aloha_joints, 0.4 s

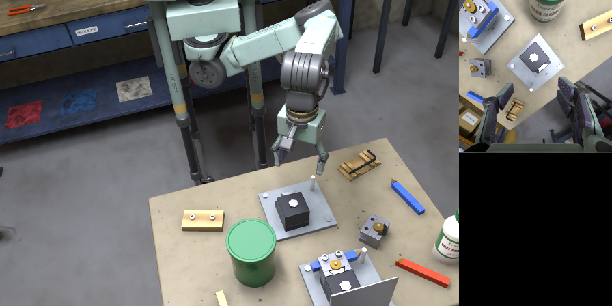R joints -70 117 75 85 62 106 10, 693 176 168, -1 -1 -100, -55 -83 1, 80. Torso joints 592. Base. Camera 1336 40 903, -69 -2 -72, 9 99 -11
[-1.216, 2.049, 1.312, 1.492, 1.086, 1.843, 0.179, 0.67, 0.592, 0.000, 0.000, 0.000]

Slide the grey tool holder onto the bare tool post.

[-1.090, 2.034, 1.546, 1.153, 1.146, 1.776, -0.323, 0.67, 0.592, 0.000, 0.000, 0.000]
